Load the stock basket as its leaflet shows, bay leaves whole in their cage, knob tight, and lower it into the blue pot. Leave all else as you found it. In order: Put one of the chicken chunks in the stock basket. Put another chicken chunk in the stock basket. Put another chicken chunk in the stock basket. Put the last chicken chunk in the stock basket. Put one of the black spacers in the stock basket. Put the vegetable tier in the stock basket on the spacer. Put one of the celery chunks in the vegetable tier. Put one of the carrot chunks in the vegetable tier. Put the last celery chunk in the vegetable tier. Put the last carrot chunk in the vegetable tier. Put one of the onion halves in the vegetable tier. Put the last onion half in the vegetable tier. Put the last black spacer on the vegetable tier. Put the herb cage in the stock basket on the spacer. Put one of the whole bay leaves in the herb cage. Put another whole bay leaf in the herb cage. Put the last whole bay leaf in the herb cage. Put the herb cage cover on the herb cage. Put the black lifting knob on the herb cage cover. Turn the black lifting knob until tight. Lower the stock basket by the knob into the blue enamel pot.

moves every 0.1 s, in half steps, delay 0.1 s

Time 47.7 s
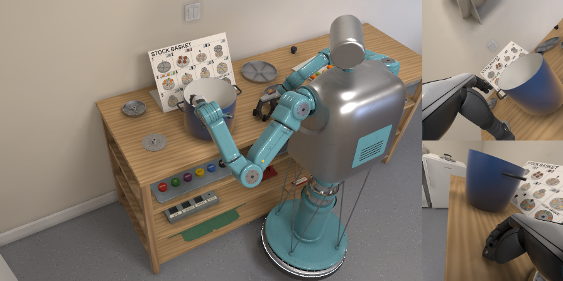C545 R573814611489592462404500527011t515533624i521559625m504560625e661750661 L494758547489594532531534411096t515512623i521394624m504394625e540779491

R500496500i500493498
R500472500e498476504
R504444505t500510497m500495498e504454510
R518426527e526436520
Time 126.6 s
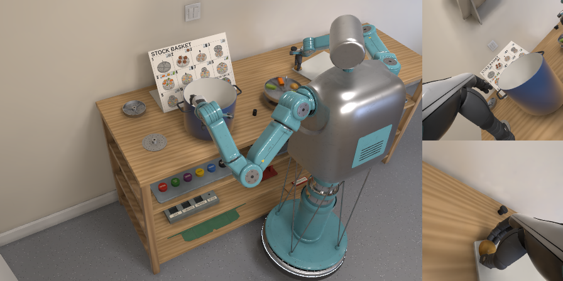C545 R630815722500600500507500600032t515520625i521566625m504569625e689736668 L493758547489594532531534411096t515512623i521394624m504394625e540779491

R471502494
R485502498
R494502500
hold
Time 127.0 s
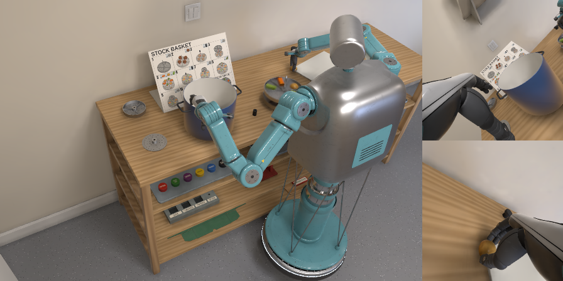C545 R624815720500600500507500600032t515520625i521566625m504569625e683736668 L494758547489594532531534411096t515512623i521394624m504394625e540779491

hold
R502502506
R504502510
hold
hold
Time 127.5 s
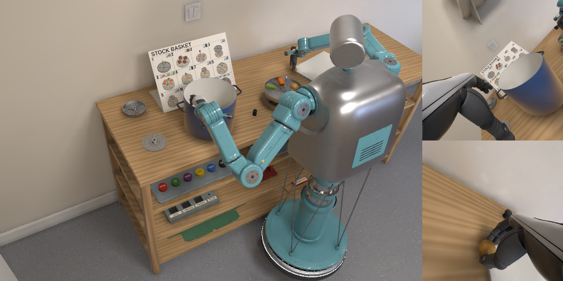C545 R624815721500600500507500600032t515520625i521566625m504569625e683736667 L494758547489594532531534411096t515512623i521394624m504394625e540779491

hold
Rt500503500i500499500
Rt500499500i500499500m500499500
Ri500501500m500501500
Rt500499500i500502500m500502500
Rt500498500i500503500m500503500
Rt500497500i500504500m500504500
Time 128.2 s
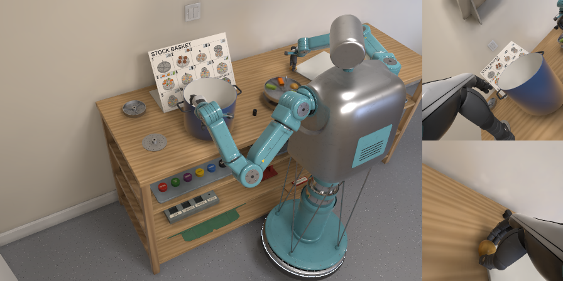C545 R624815721500600500507500600035t515518625i521567625m504570625e683736667 L494758547489594532531534411096t515512623i521394624m504394625e540779491

Rt500492500i500512500m500509500
Rt500493499i500510500
Rt500498499
Rt500502500
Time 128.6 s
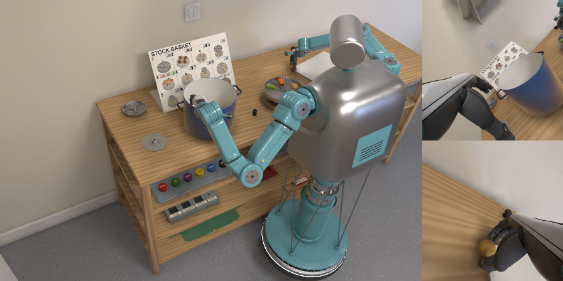C545 R624815721500600500507500600051t515512625i522578625m504578625e683736667 L494758547489594532531534411096t515512623i521394624m504394625e540779491

Rt500503500
R499502498503500500500
R499506496504500499500
R499510493506500500500
R499508493506500500500
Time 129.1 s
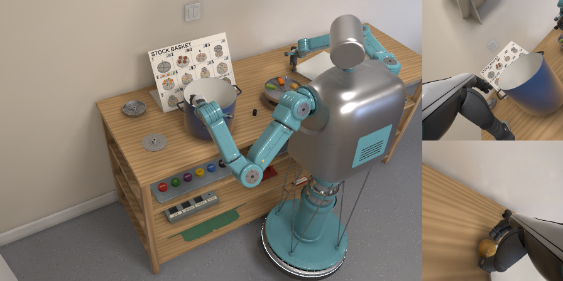C545 R624815721500600501507499600050t515514624i522579625m504580625e683737667 L494758547489594532531534411096t515512623i521394624m504394625e540779491

hold
hold
R500502500
hold
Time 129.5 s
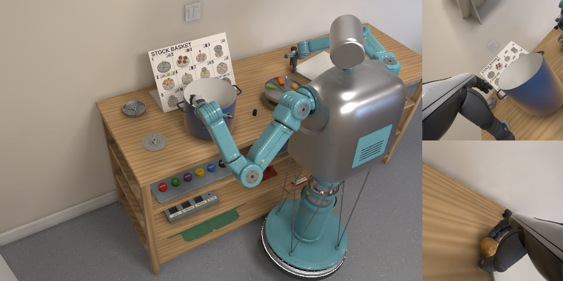C545 R624816720500600504507496600050t515514624i522579625m504580625e683737667 L494758547489594532531534411096t515512623i521394624m504394625e540779491

hold
Rt500503500i500497500m500497500
Rt500505500i500495500m500495500
Rt500505500m500495500
Rt500504500i500495500m500495500
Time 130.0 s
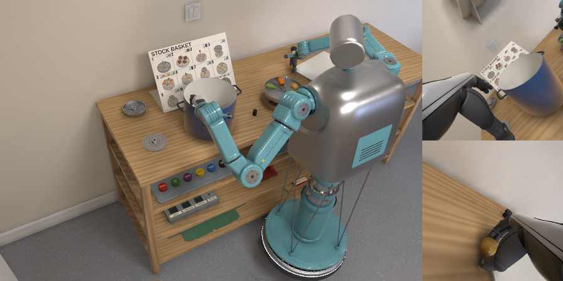C545 R624817720500600504507496600045t515516624i522577625m504577625e683737667 L494758547489594532531534411096t515512623i521394624m504394625e540779491

Rt500499500i500495500m500499500
Ri500495500
Rt500504500i499499500m500499500
Rt501506500m500498500
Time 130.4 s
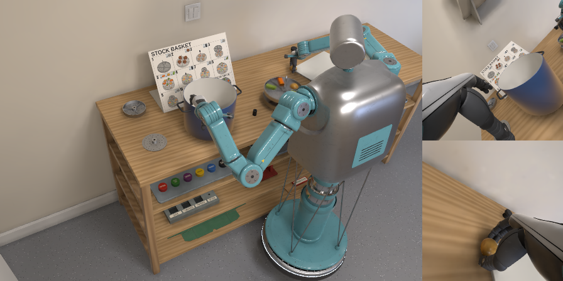C545 R624817720500600504507496600042t515516624i522572626m504574625e683737667 L494758547489594532531534411096t515512623i521394624m504394625e540779491

Rt501507499
Ri500498499m500497499
Rt500504499i500497499
hold
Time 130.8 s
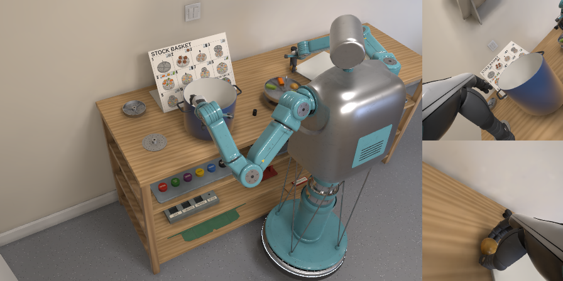C545 R624817720500600504507496600040t516519624i521573625m504574626e683737667 L494758547489594532531534411096t515512623i521394624m504394625e540779491

hold
hold
R500470500
R497442497
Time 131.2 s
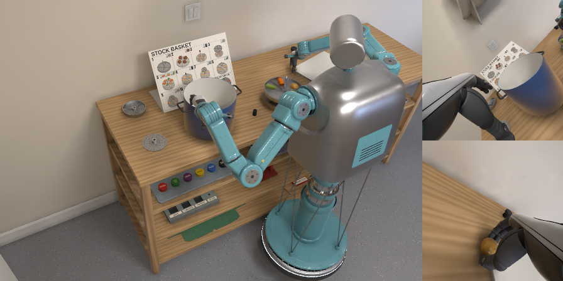C545 R624816720500600504507496600040t516518624i521573625m504574625e683737667 L494758547489594532531534411096t515512623i521394624m504394625e540779491

R480426483500498500500
R459428462500494500500e487456501
R434444441500490500500e469462498
R420462427499490498500e454476496
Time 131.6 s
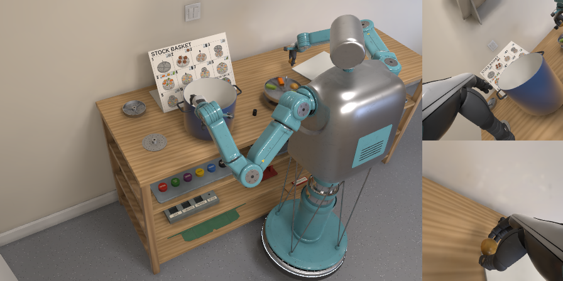C545 R618801715500600504504496600040t515518624i521573625m504574625e684730668 L494758547489594532531534411096t515512623i521394624m504394625e540779491

R415472418499488498500e444484494
R415476415500488500500e441486491
R422476409500488500500t499505500e444486488
R431476403500486500500e448486487
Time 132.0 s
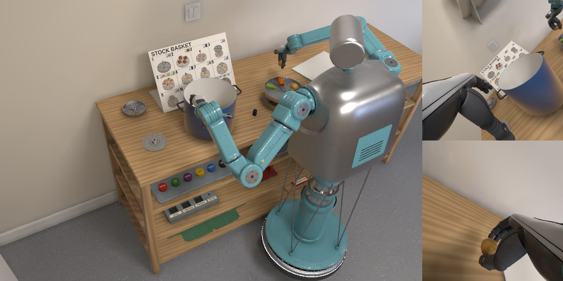C545 R600795697500600504495496600040t515518624i521573625m504574625e673725666 L493758547489594532531534411096t515512623i521394624m504394625e540779491

R443476396500486500500e453484486
R456478389500488500500e454482484
R469478386497488500500e463480485
R479478382497488500500
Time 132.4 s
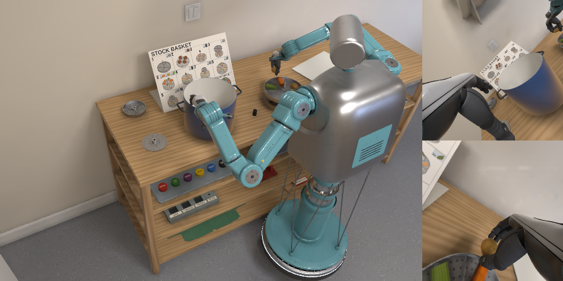C545 R589790674499600505486495599040t515518625i521573625m504574625e662722663 L494758547489594532531534411096t515512623i521394624m504394625e540779491

R486480381500486500500
R491484383500488500500
R493500395499490498500e452496476
R493520413499490498500e452508476
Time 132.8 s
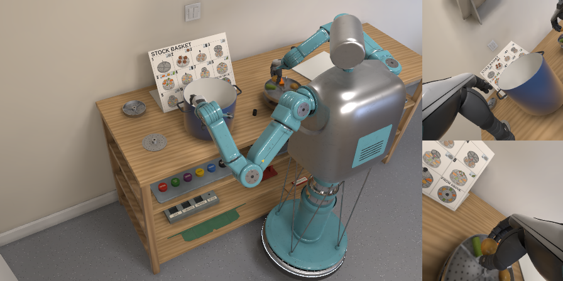C545 R587786649499600504477495597040t515518625i521573625m504574625e654719659 L494758547489594532531534411096t515512623i521394624m504394625e540779491

R496540450e470518487
R500548484
R502532499
R500512500
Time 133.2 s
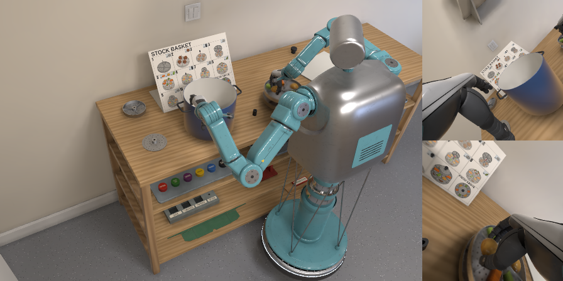C545 R586794640499600504473496596040t515518625i521573625m504574625e647722656 L494758547489594532531534411096t515512623i521394624m504394625e540779491

hold
hold
R501512502
R503522503
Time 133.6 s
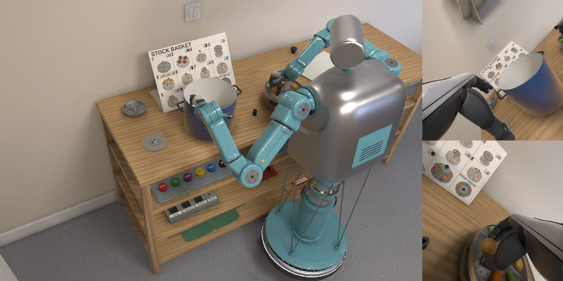C545 R586795640499600504473496596040t515518625i521573625m504574625e647723656 L494758547489594532531534411096t515512623i521394624m504394625e540779491

R501526502
R501524502
R500520500
R500514500
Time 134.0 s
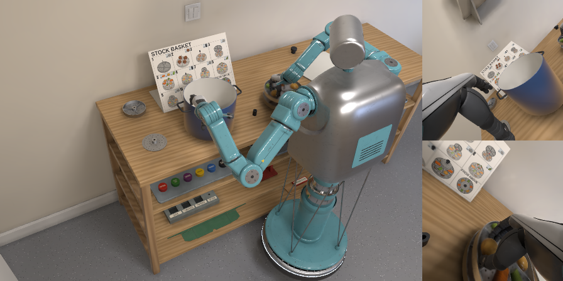C545 R586800640499600504473496596040t515518625i521573625m504574625e647726656 L494758547489594532531534411096t515512623i521394624m504394625e540779491

hold
hold
hold
Rt500502500i500499500m500499500
Rt499500500i500499500m500499500
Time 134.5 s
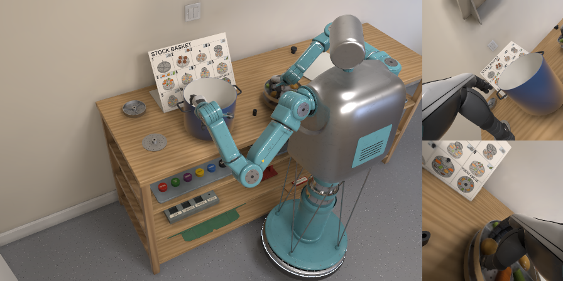C545 R586802640499600504473496596040t515518625i521573625m504574625e646728656 L494758547489594532531534411096t515512623i521394624m504394625e540779491

Rt500499500i500501500m500501500
Rt500498500i500502500m500502500
Rt500498500i500503500m500503500
hold
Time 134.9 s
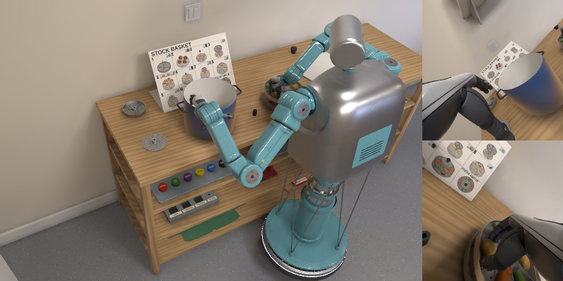C545 R586802640499600504473496596043t514516625i521574625m504575625e646728656 L494758547489594532531534411096t515512623i521394624m504394625e540779491

Rt500499500i500502500
Rm500501500
Rt501500500
Rm500501500
hold
Rm500501500
Rt500499500
R493488495498498501500m500502500
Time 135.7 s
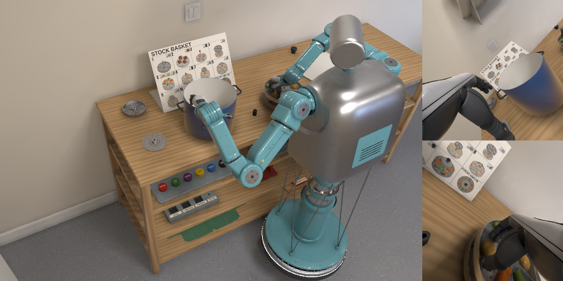C545 R586802640499600504473496596045t515516625i521577625m504577625e647728656 L494758547489594532531534411096t515512623i521394624m504394625e540779491

R482468486498494504500
R462466469495488510500m501500500
R434486446490480516500t503497500m500499500e474500483
R419514438489476518500t501499500e466534479
